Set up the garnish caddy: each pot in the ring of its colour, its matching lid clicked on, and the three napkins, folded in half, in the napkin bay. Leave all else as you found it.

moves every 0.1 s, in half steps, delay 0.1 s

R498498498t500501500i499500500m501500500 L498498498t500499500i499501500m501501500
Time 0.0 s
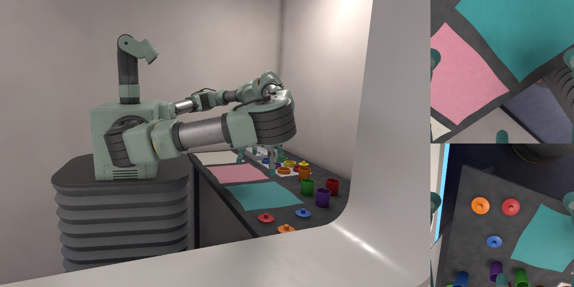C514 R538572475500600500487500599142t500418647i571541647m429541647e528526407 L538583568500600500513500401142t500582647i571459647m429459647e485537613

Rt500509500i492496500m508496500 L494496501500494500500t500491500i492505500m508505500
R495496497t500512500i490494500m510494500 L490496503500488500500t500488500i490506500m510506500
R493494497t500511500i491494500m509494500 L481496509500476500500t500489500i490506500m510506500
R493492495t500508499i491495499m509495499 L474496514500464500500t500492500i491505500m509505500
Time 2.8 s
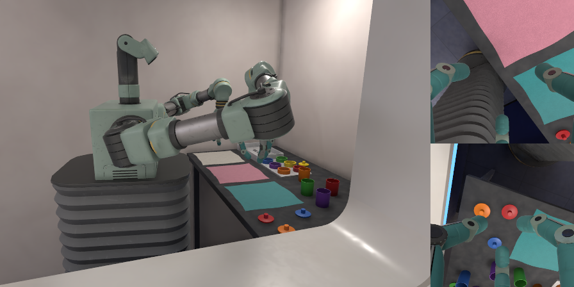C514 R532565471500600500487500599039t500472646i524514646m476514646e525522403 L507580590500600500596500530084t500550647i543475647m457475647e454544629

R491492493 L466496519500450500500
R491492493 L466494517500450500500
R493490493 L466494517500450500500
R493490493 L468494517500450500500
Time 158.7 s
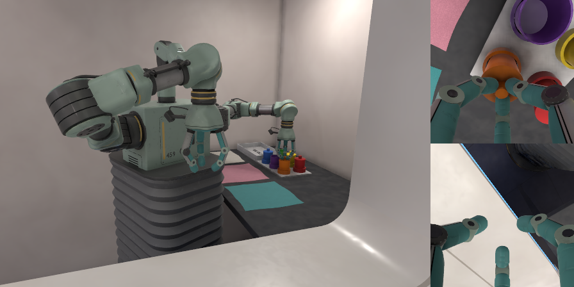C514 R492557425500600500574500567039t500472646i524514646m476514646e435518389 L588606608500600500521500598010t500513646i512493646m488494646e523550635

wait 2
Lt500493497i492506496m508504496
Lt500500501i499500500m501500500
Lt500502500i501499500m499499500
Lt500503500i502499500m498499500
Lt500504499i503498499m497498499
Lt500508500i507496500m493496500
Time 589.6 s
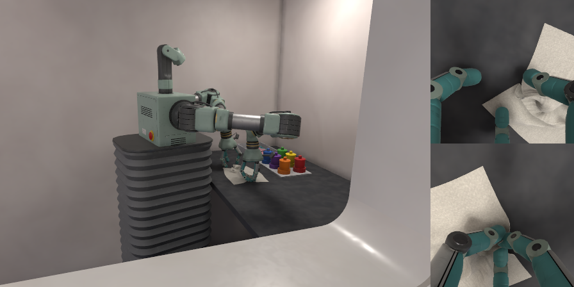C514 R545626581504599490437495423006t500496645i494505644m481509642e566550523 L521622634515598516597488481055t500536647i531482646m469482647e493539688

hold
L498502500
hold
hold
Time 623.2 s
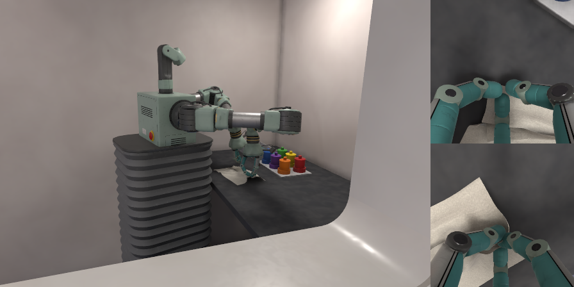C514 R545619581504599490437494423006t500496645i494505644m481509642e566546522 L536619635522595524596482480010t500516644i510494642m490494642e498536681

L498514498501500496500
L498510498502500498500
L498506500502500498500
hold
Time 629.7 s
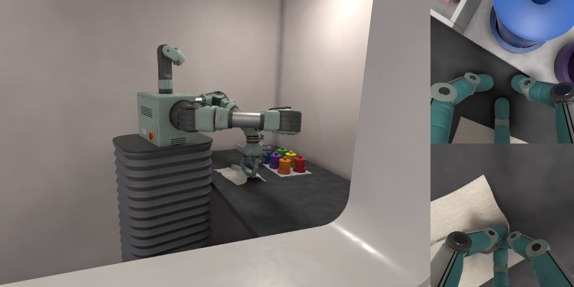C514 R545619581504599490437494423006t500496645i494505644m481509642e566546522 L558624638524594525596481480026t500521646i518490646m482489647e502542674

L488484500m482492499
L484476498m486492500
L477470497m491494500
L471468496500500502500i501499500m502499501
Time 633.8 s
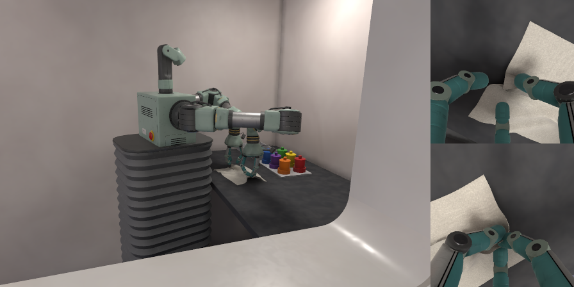C514 R545619581504599490437494423006t500496645i494505644m481509642e566546522 L524618630497599510599505484035t500524646i523487647m477487646e496539684

L497504496500496500500t500499500i498501500m502501500
L498508498t500496499i495503498m505503498
L496512501t500504502i504498502m496498502
L496512501m497498502
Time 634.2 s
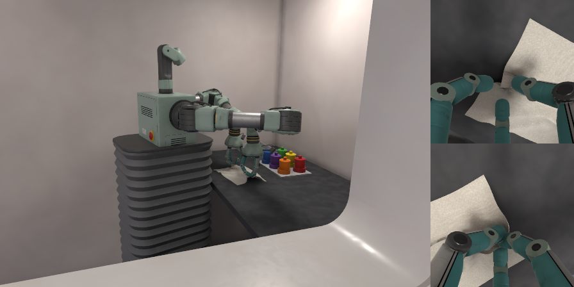C514 R545619581504599490437494423006t500496645i494505644m481509642e566546522 L524619629496599510599505486025t500521645i518490645m482490645e496540684

L496512501
L498510500
L498510500
L498510500
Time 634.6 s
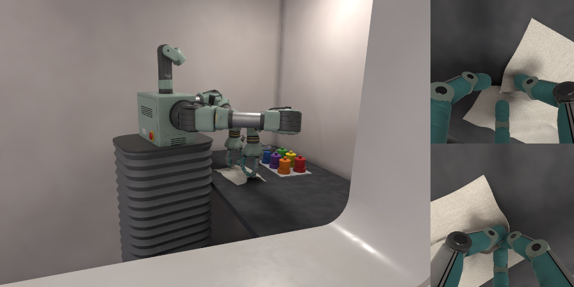C514 R545619581504599490437494423006t500496645i494505644m481509642e566546522 L524621629496599510599505486032t500524646i520488646m479488647e496541684

L496512501
L496512501
hold
L498502500
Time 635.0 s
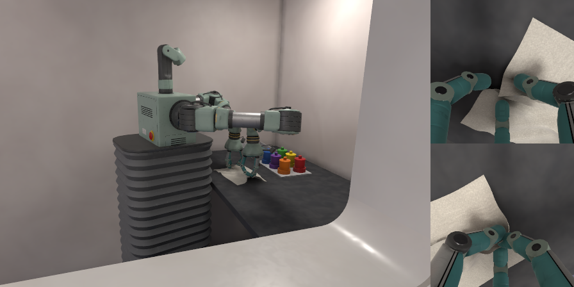C514 R545619581504599490437494423006t500496645i494505644m481509642e566546522 L524623629496599510599505486032t500524646i521488646m479488647e497543683

hold
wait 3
L496502501
L496504501
L496506501
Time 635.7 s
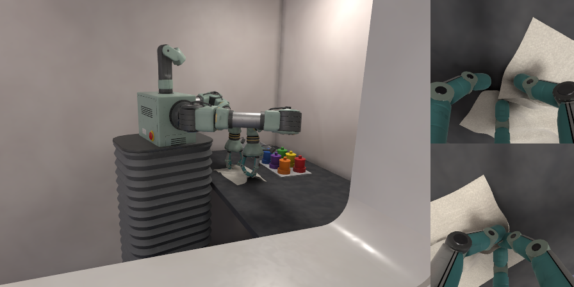C514 R545619581504599490437494423006t500496645i494505644m481509642e566546522 L524624629496599510599505486032t500524646i521488646m479488647e497543683

L498504500
L498504500
hold
hold
hold
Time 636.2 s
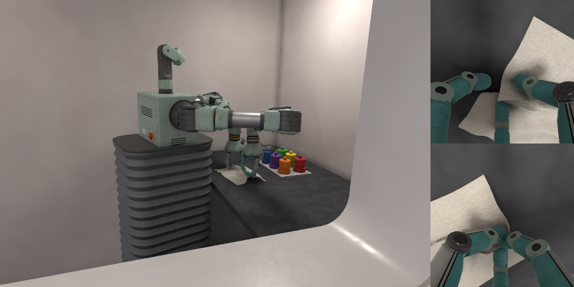C514 R545619581504599490437494423006t500496645i494505644m481509642e566546522 L524625629496599510599505486032t500524646i521488646m479488647e497544683

L496500501t500501500
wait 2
Lt500497500i497502500m503502500
L498500500t500496500i496502500m504503500
L500500498
L500500498t500496500i496502500m504503500
L501500496t500496500i496502500m504503500
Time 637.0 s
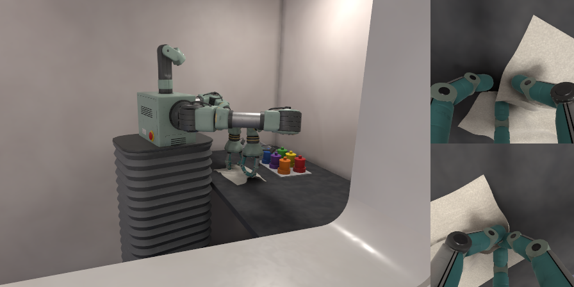C514 R545619581504599490437494423006t500496645i494505644m481509642e566546522 L524625629496599510599505486026t500521646i518490646m482489647e497544683

L501500496t500496500i496502500m504504500
L501500496t500496500i496502500m504504500
L499500496t500496500i496502500m504504499
L499502496t500496500i496502500m504504499
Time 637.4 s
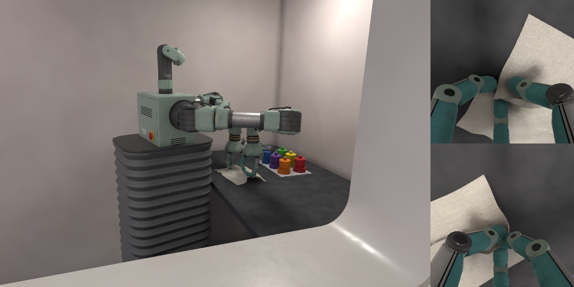C514 R545619581504599490437494423006t500496645i494505644m481509642e566546522 L524625628496599510599505486017t500516646i514492646m486490647e497544682

Lt500496500i496503500m504504500
L498500498t500496500i496503500
Lt500496500i496503500m504503500
Lt500496500i495503500m504503500
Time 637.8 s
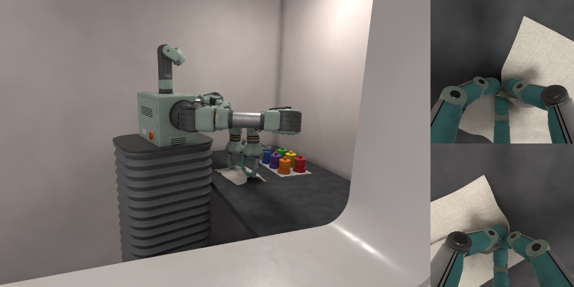C514 R545619581503599490437494423006t500496645i494505644m481509642e566546522 L525625628496599510599505486007t500512646i510495647m490493647e498544682

Lt500495500i494503500m505503500
L496500501t500494500i493504499m501501500
Lt500494497i491504495m507505496
Lt500485492i480511487m518512488
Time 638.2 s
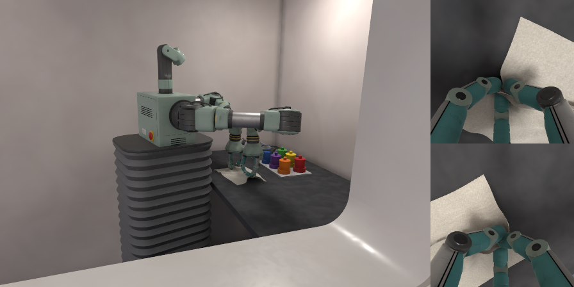C514 R545619581504599490437494423006t500496645i494505644m481509642e566546522 L525625627497599510599505486005t500510648i509496649m491494648e498544682

L494500501t500478486i471516477m528517479
Lt500476485i469517475m530518477
hold
hold
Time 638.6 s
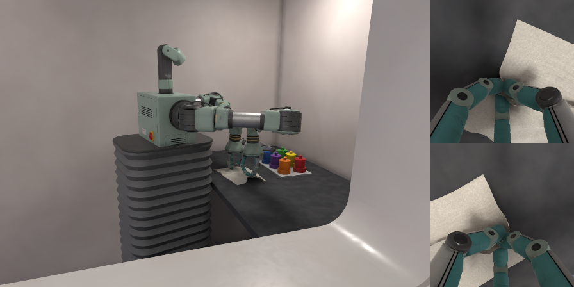C514 R545619581503599490437494423006t500496645i494505644m481509642e566546522 L524625627496599510599505486002t500509647i507497648m491495647e498544682

L498500500
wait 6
L496498501
R496496501 L498496500
R496494501 L498492502
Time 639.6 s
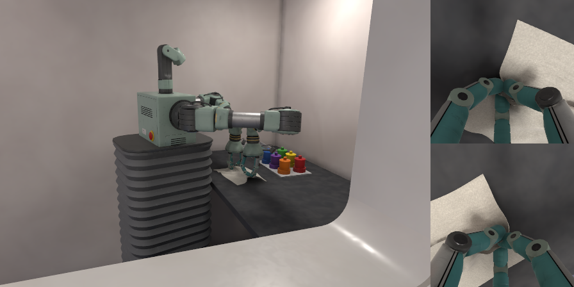C514 R545619581504599490437494423006t500496645i494505644m481509642e566546522 L524625627496599510599505486002t500509647i507498648m491495647e498544682

R496492501 L498488502500502500500
R494492499 L498482502
R494490499 L500480502
R494490499 L500478502500502500500
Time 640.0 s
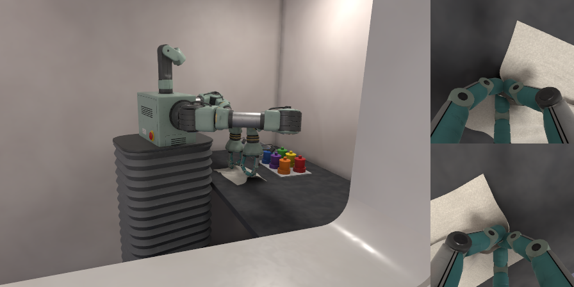C514 R545618581504599490437494423006t500496645i494505644m481509642e566546522 L525623628496599510599505486002t500509647i507498648m491495647e498543682

R496490501 L500478502500504500500
R496490501 L500478502
R496490501 L500478502
R496490499 L500476502502502500500
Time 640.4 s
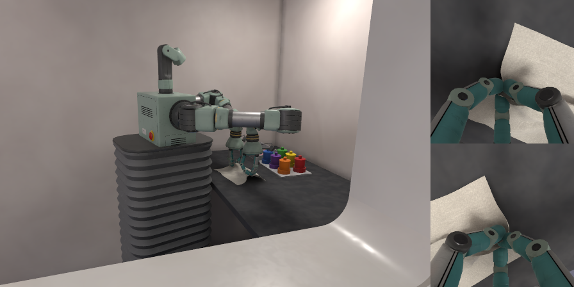C514 R545617581504599490437494423006t500496645i494505644m481509642e566545522 L525620628496599510599505484002t500509647i507498648m491495647e498541682

R494490499 L500476502
R496490499 L498480500502502500500
R496490501500502500500 L498484500500502500500
R496492501 L498486500
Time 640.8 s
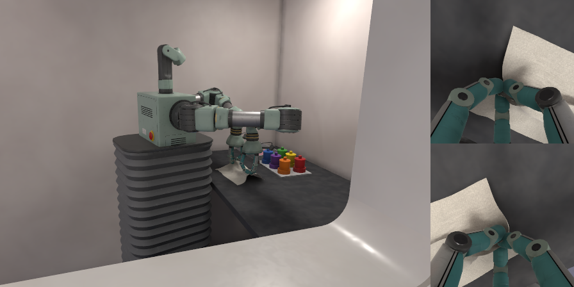C514 R544616580503599490437494423006t500496645i494505644m481509642e566545522 L526617628496599511598506483002t500509647i507498648m491495647e497538682

L498488502
hold
hold
hold
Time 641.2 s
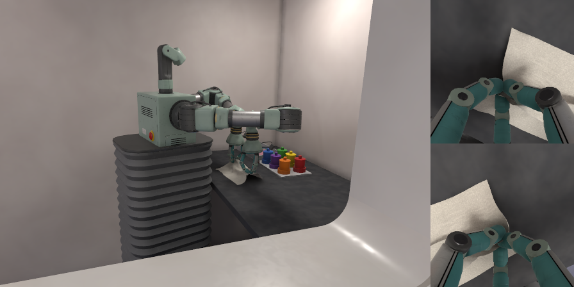C514 R544615580503599490436494423006t500496645i494505644m481509642e566544522 L526615628496599511598506482002t500509647i507498648m491495647e497537682

R498492500 L500494500
R498488500 L500488502500502500500
R500480502 L503482504
R500476502 L503476506
R501468504 L505468505502502500500
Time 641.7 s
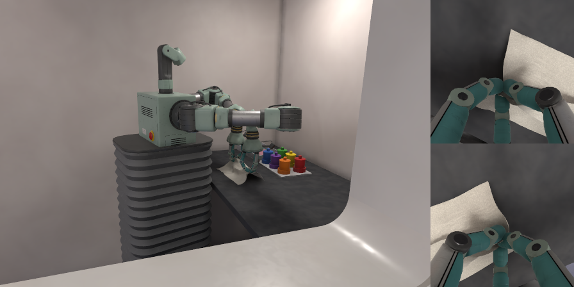C514 R545614580503599490436494423006t500496645i494505644m481509642e566543522 L526614628496599511598506482002t500509647i507498648m491495647e497536682

R503464506502500500500 L507462507
R505456507 L509456509502504500500
R505452509502502500500 L512452512500504500500
R506450511 L513448516500504500500
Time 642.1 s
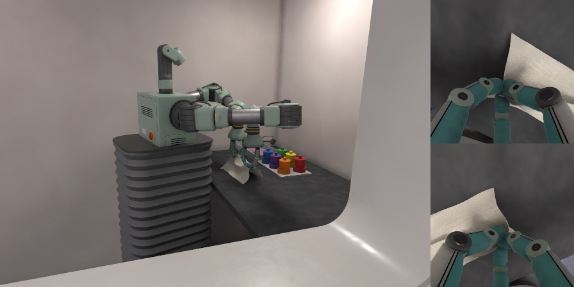C514 R546608581503599490436495423006t500496645i494505644m481509642e566540521 L528608630496599512598506480002t500509647i507498648m491495647e497532681

R506448515 L513446518500506500500
R507450517 L511448521
R507452519 L513448522502506502500
R507454521 L514450524502506502500
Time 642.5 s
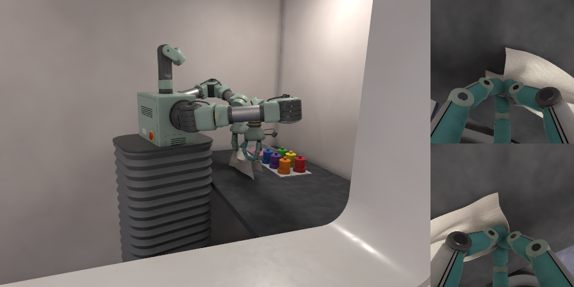C514 R547600584503600491435495424006t500496645i494505644m481509642e565535522 L531600633497599512597506478002t500509647i507498648m491495647e495526682

R508454525502500500500 L514452526
R508456529 L512454529500506500500
R507458531502500502500 L511456533500506500500
R507462535 L511456537502506502500
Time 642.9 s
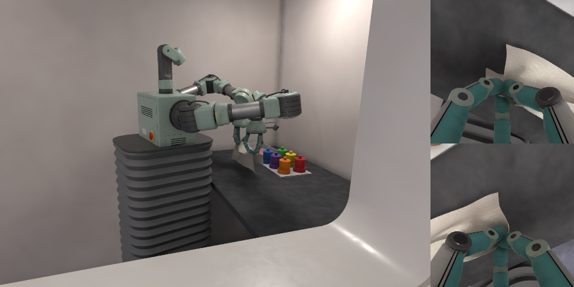C514 R549593588503600491435495424006t500496645i494505644m481509642e565531525 L534592637496599513596507474002t500509647i507498648m491495647e493520683

R505464536502500500500 L512460539502506502500
R506466540 L512462541502506502500
R506468540504500499500 L510464541500506500500
R504470544 L509466545500506500500
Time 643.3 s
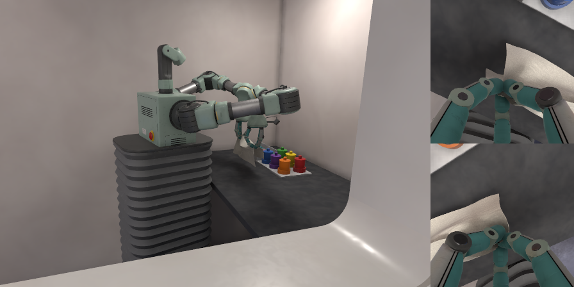C514 R551587594503600492435496424006t500496645i494505644m481509642e565527529 L536586643496599514595508471002t500509647i507498648m491495647e490515684

R503474546504500499500 L509468547502506500500
R503476548 L509472547502506502500
R505478548504498497500 L507474549502506502500
R505480550504496497500 L507476549
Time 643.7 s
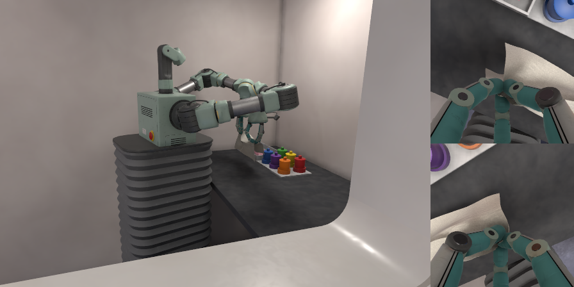C514 R552583601503600494435497424006t500496646i494505644m481508642e565525535 L538581651496599515594509468002t500509647i507498648m491495647e487512686

R508482551504494497500t500521487 L508478551500506502500
R508484551504492499500 L508480551
R510484551504492497500 L508482551500506502500
R512486551506490497500 L508484551
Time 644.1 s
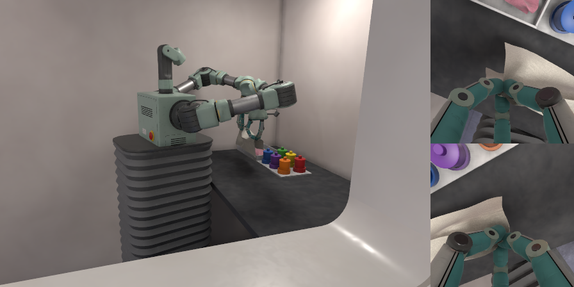C514 R554581610504600496438499421006t500496646i494505644m481509642e565523542 L540578659495599515593510465002t500509647i507498648m491495647e484510688

R512488553506488497500 L507486549502504502500
R512488553506486497500 L507488549503504504500
R512490553504486497500 L507488549501504504500
R514490551503486495500 L507488549500504502500
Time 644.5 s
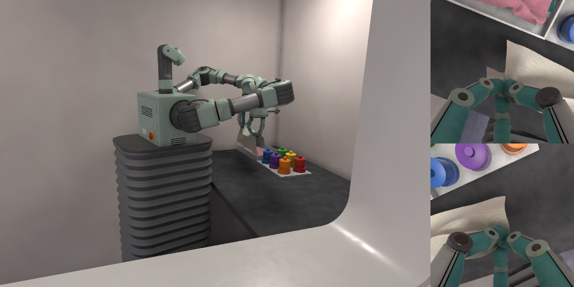C514 R556579619505600499443502418006t500496646i494505644m481509642e564522549 L542576668494599516592512463002t500509647i507498648m491495647e482509689

R514490551503488495500 L507488549500504502500
R512490551503488495500 L505490550500504502500
R510490553503488495500 L506492552502506502500
R510492553505488495500 L506492552502506502500
